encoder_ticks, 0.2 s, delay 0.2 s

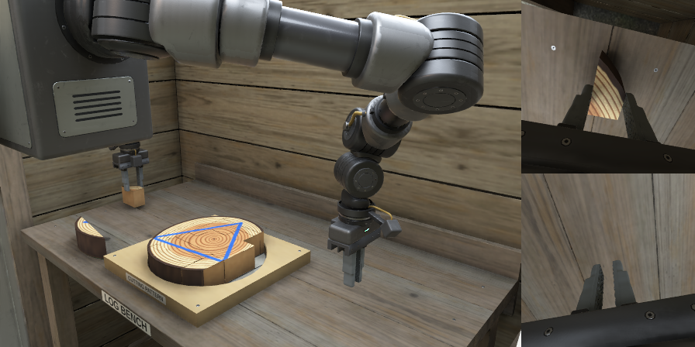R joints 77 50 -114 104 -58 -16 52, 429 -362 109, 0 0 -100, -100 1 0, 14. L joints 67 47 -101 47 -59 7 1, 525 562 73, 0 0 -100, 100 -3 0, 40. Torso joints 944. Base. Camera -260 -764 556, 70 65 -29, 68 -74 -1
2925,2617,748,3233,1385,1867,2642,14,2810,2585,898,2580,1378,2127,2063,40,944,0,0,2048

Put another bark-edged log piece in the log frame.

2926,2618,748,3232,1385,1868,2641,14,2912,2648,899,2866,1292,2032,2149,31,943,0,0,2048
